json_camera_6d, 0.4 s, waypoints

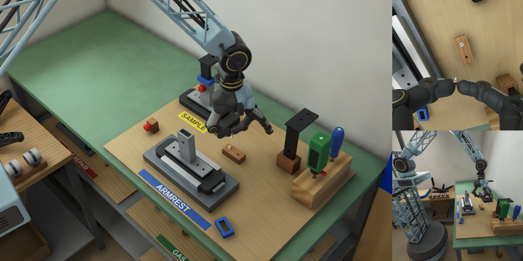R 105 6 1280, 7 72 70, 94 -28 19, 2, tips 0 -16 159, 30 102 173, 0 10 161, -30 102 173. Camera 1872, -6 -71 -70
{"arm": {"position": [0.105, 0.006, 1.280], "rotation": [-0.330, -0.642, 0.692, 0.942, -0.275, 0.193], "gripper": 0.002, "thumb": [0.000, -0.016, 0.159], "index": [0.030, 0.102, 0.173], "middle": [0.000, 0.010, 0.161], "ring": [-0.030, 0.102, 0.173]}}

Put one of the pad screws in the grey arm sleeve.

{"arm": {"position": [0.039, 0.012, 1.205], "rotation": [-0.282, -0.655, 0.701, 0.958, -0.235, 0.165], "gripper": 0.000, "thumb": [0.000, -0.011, 0.157], "index": [0.030, 0.101, 0.173], "middle": [0.000, 0.004, 0.157], "ring": [-0.030, 0.100, 0.174]}}
